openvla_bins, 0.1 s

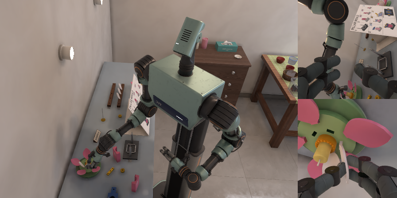R -368 406 1528, -56 69 46, 36 70 -61, 0, tips 0 -7 144, 12 5 146, -12 5 146. L 86 290 1376, -57 -48 67, 38 56 73, 20, tips 0 19 145, 12 -18 147, -12 -18 146. Base. Camera 2192, 5 -77 -64

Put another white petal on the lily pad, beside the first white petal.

128 130 129 128 128 128 0 128 128 128 128 128 128 128 128 128 128 128 128 128 128 128 40 128 128 128 128 128 128 128 128 128 128 128 128
